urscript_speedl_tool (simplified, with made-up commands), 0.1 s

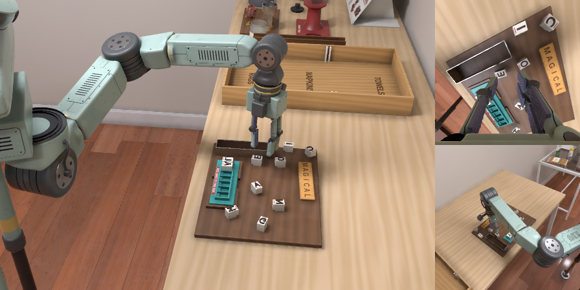R 117 767 1111, -1 100 -1, 85 0 -53, 39. Base. Camera 852, 0 57 82, 100 0 0

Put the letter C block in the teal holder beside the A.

speedl(in_tool([0.208, 0.115, 0.008, 0.01, 0.02, 1.11]), a=5)
rq_move(173)
set_base([0.000, 0.000, 0.00])
